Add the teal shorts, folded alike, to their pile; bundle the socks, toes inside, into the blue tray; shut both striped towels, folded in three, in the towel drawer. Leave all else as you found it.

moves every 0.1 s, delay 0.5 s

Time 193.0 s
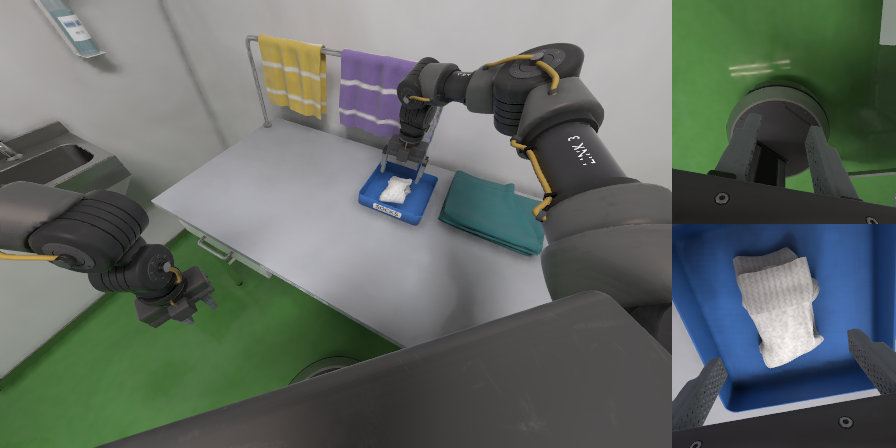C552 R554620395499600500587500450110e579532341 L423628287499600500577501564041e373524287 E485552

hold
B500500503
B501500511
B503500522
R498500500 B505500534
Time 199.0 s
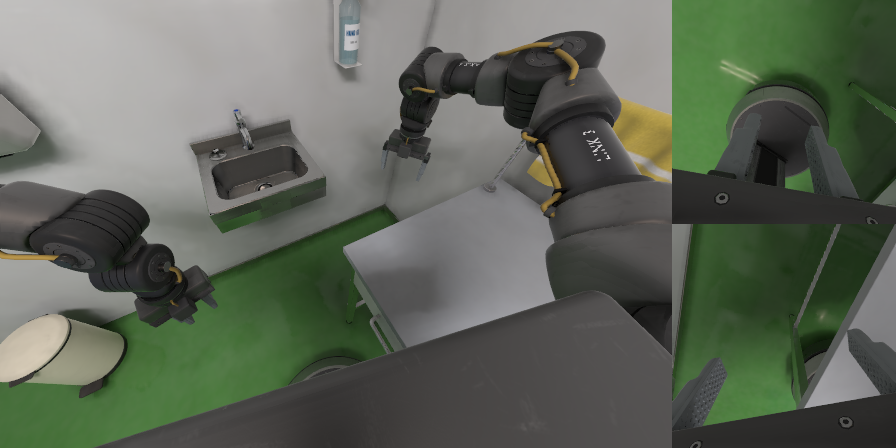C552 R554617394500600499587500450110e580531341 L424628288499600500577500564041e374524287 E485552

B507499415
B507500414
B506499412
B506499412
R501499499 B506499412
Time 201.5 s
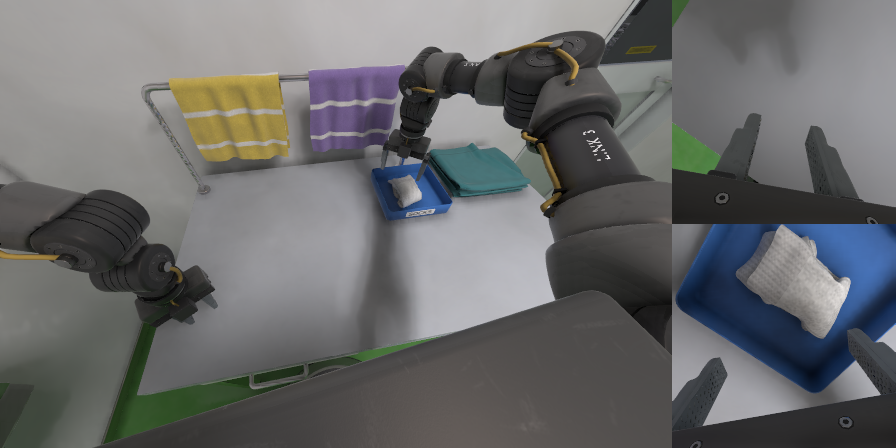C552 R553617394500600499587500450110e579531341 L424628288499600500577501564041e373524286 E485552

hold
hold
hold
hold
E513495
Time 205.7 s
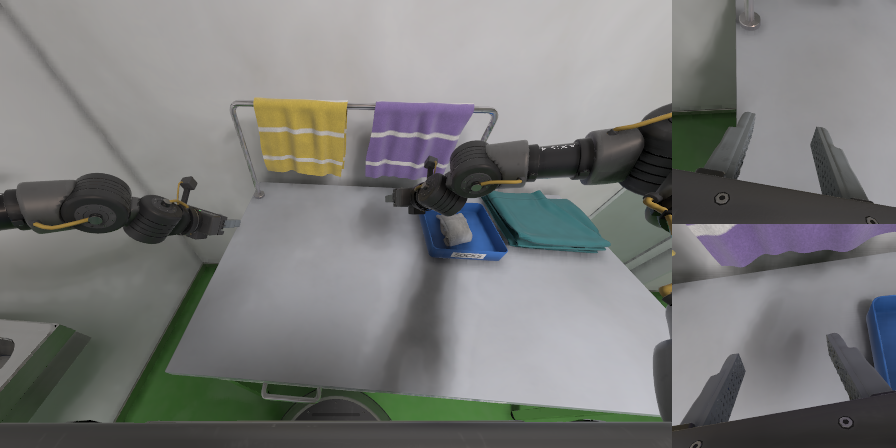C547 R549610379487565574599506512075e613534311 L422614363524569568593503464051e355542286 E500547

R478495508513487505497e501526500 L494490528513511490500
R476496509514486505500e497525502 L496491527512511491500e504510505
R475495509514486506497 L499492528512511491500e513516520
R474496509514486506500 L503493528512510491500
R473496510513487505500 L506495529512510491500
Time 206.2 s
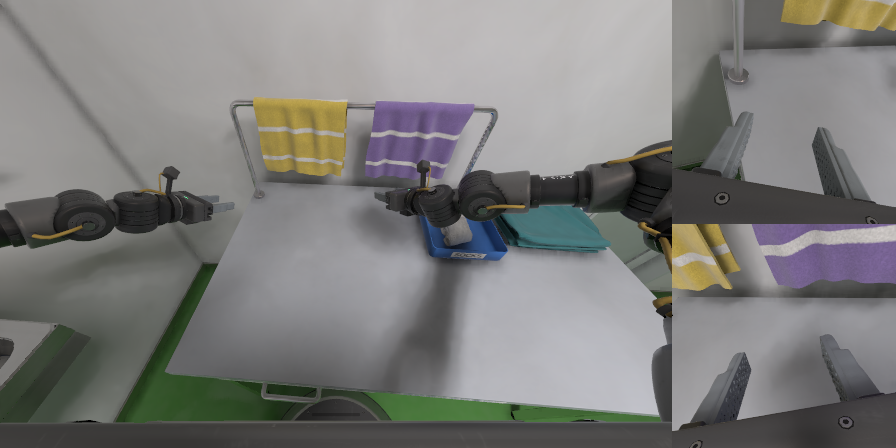C547 R539608383466547582593507535064e619545308 L417609377546550573585498448054e350550279 E500547

R471498512511490504500 L511497528510508493500
R470499517508493503500 L516499529507506495500
R468503526 L526502531
R469506534502498500497 L533505533
R474507532500500500497 L533506528
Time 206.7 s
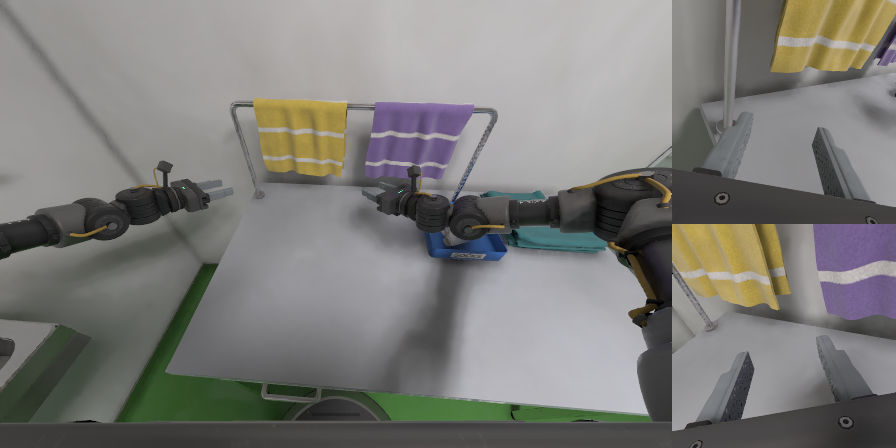C547 R527606388445525580583504556058e617557309 L415605391566526571574498432054e355557286 E500547

R482505525e471504511 L525505520
R490502512 L514502510
R496500504
hold
R501500500 L500500499
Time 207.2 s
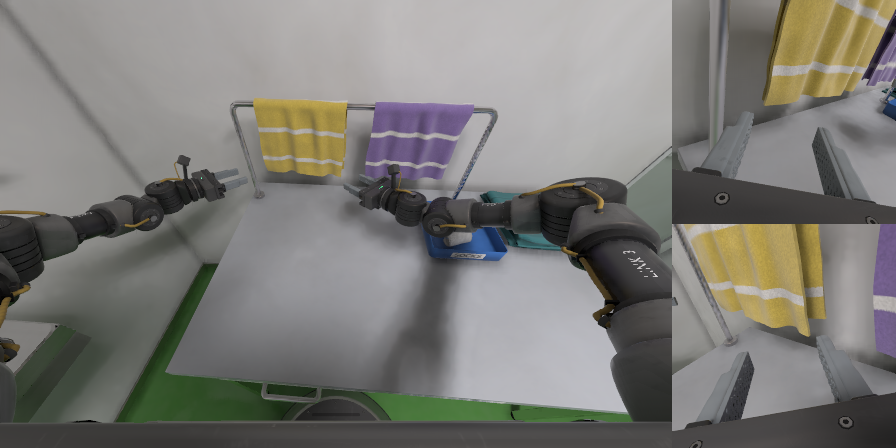C547 R511607400435514575576500565058e599566317 L427605407574514566567500426054e371568303 E500547

hold
hold
hold
hold
hold
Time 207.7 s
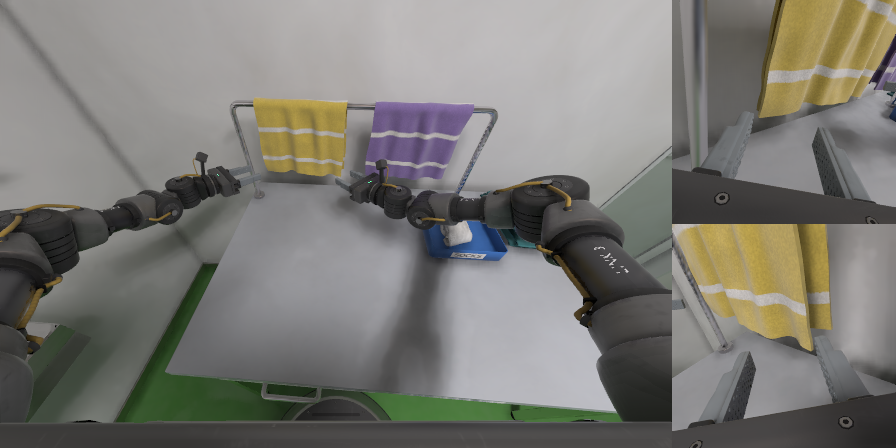C547 R507608405436514575576500565055e595566319 L432606411573514567567500426054e374569305 E500547

R497501504 L504500505
R493502509 L509500509
R490503512 L512500512
R491503513 L511500512
R491502512 L512500511
R491501511 L511500510501499500500
L508500507
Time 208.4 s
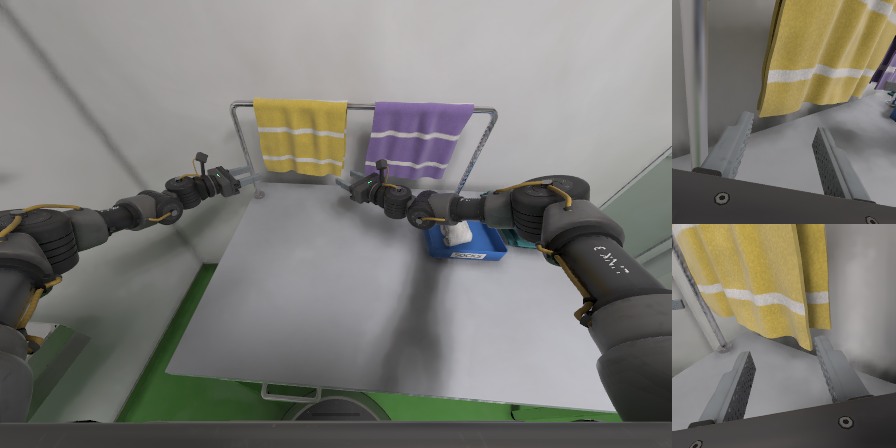C547 R507608406436514576576500565055e595566319 L432606411573514567567500426054e375569305 E500547

R498500503
R500500500
hold
hold
R498502503500499500507 L502499503500500500507
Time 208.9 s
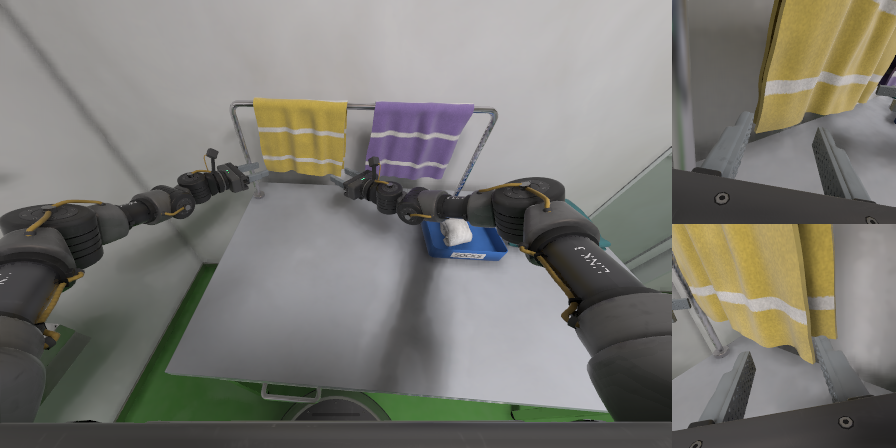C547 R502609412436514575576500565055e586569321 L439606417573514567568500426054e382571310 E500547

R496503506 L504500506499501500500
R495504507 L506500507
R495503507 L506501507
R494502506 L507501507
R494500507 L507501507
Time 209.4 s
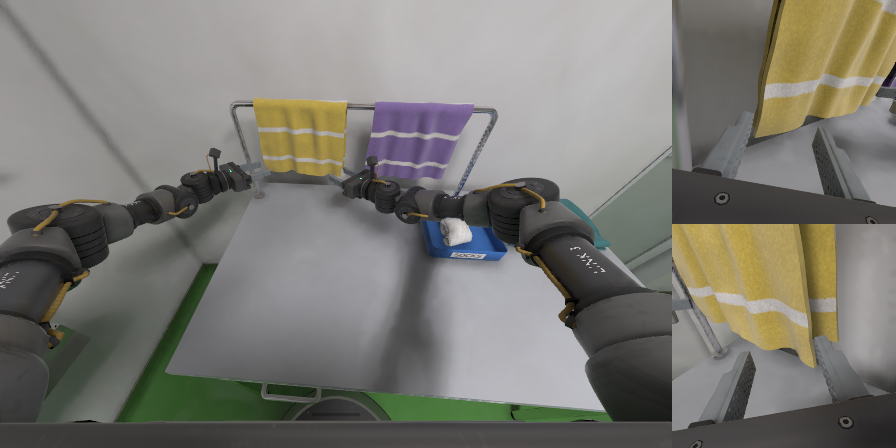C547 R502609412436514576576500565055e586569321 L439606417573514567568500427054e382571310 E500547

R494500507 L507501506
R493500507 L507501505
L504501504
hold
hold
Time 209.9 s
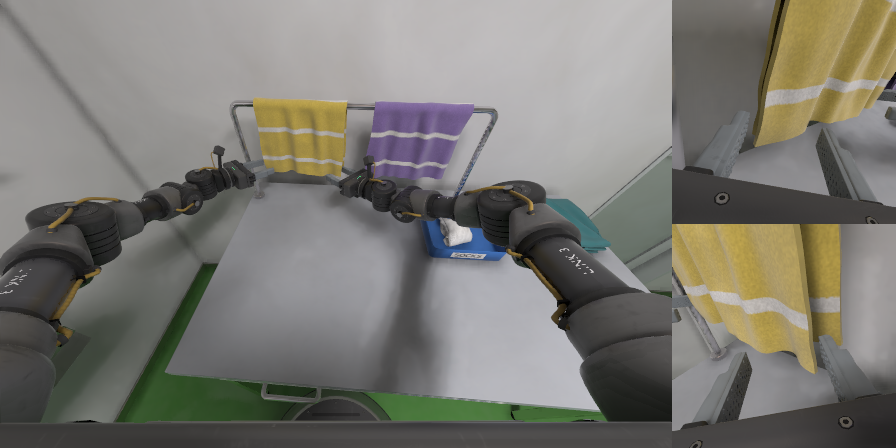C547 R499611415435514575576500565062e582571322 L441607421573514567567500426061e387572313 E500547

hold
R500500500 L500500499
R500500500500500500488 L500500499500500500488
hold
hold
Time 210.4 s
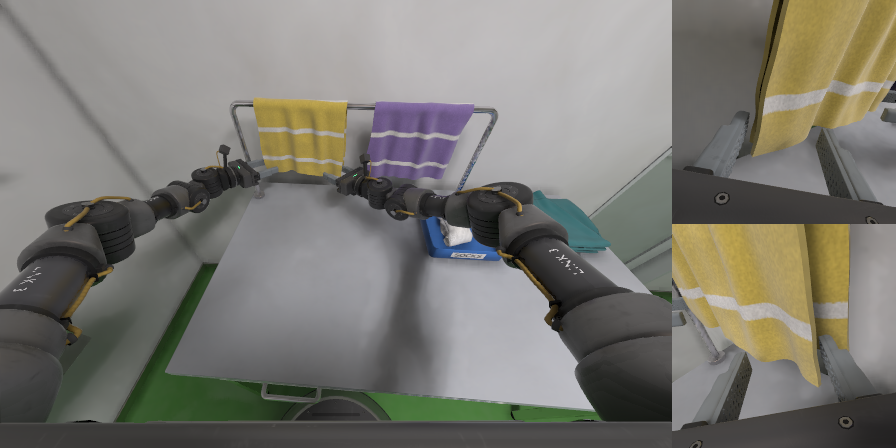C547 R497611418435514575576500565062e578572322 L444607423573514566567500426061e391574315 E500547

hold
R500500500500500500488 L500499500500500500488
hold
R500500500500500500488 L500500500500500500488
hold
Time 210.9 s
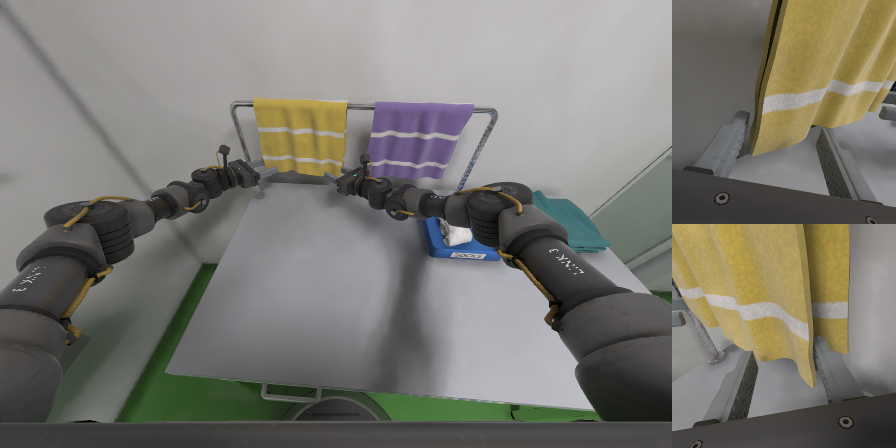C547 R497611418435514575576500565050e578572322 L444607423573514567567500426055e391574315 E500547

R500500500500500500488 L501500500500500500488
hold
R500500499500500500486 L500500500500500500487
hold
hold
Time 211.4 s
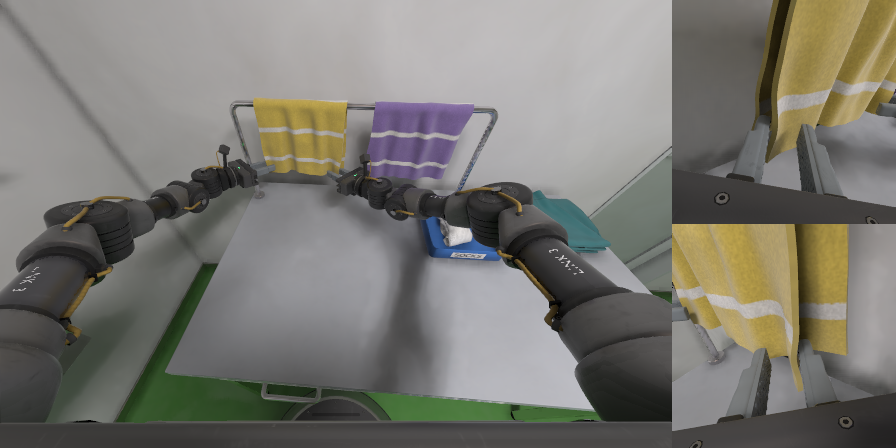C547 R497611418435514575576500565026e578572322 L444607423573514566567500426025e391574315 E500547

R500499500
hold
hold
hold
R500500500
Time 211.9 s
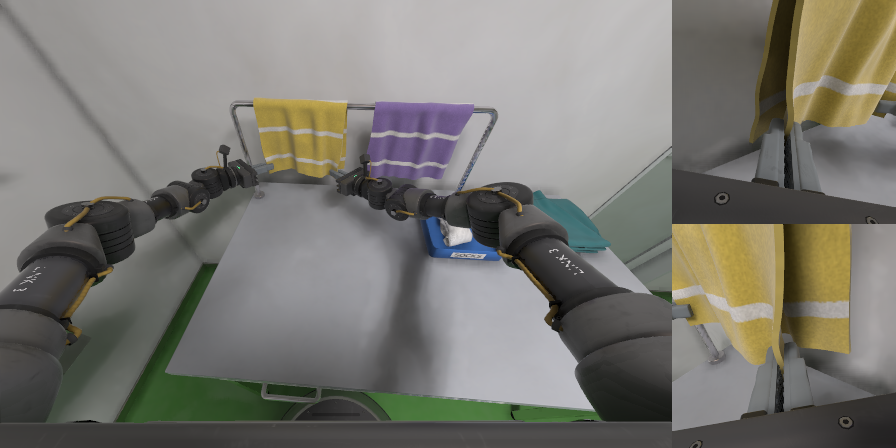C547 R497611418435514575576500565003e578572322 L444607423573514567567500426003e391574315 E500547

hold
hold
hold
hold
R500496493498500503500 L500498493498501498500
R499492486494499506500 L499496485494502495500
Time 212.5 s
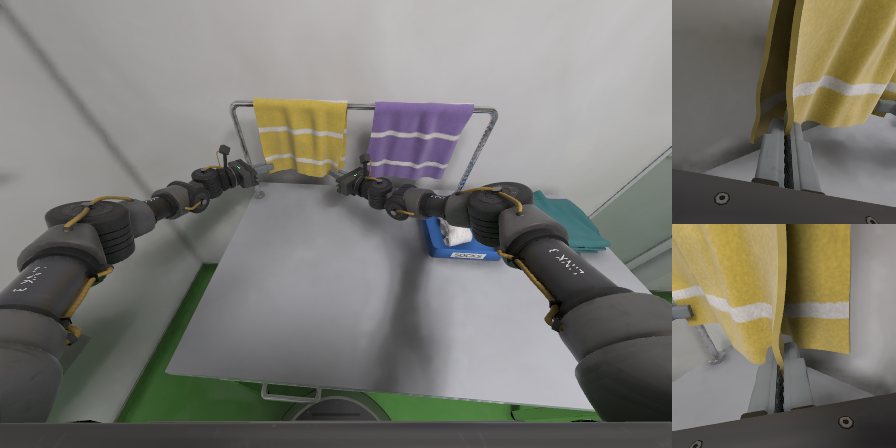C547 R497611418435514575576500565003e578572322 L444607423573514567567500426003e391574315 E500547

R499485478491498510500 L498493476490504491500
R499481473488497512500 L497489471487506489500
R499479472487496513500 L497487470485506488500
R499478473485496513500 L497485472484505488500
R499477475485496513500e523486496 L498483474484504489500
R499476476485497513500e522484495 L497479475484504489500
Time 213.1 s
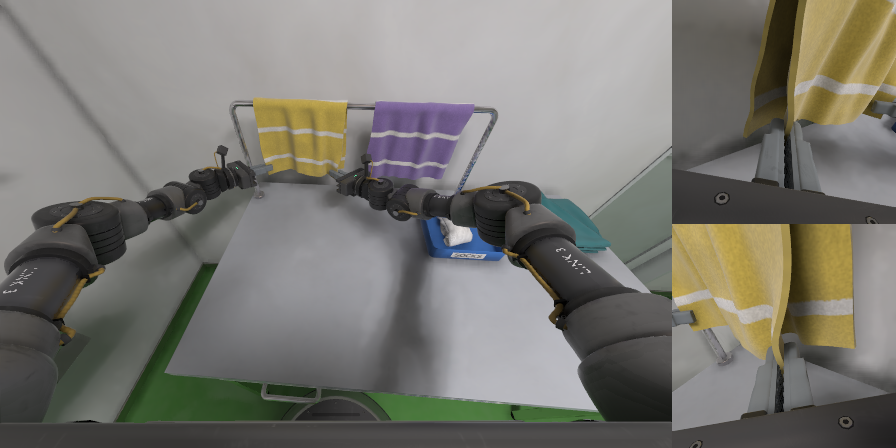C547 R497608413434514573575510566003e583570322 L444606418576514564565490425003e385572312 E500547

R499475476485497513500 L497475476483503489500
R499473477484497513500 L497473477483503489500
R499473479484497512500 L497471479483503490500
R499472480484497512500 L497470480483504490500e486482489
R499472482485497512500 L497470482483504490500
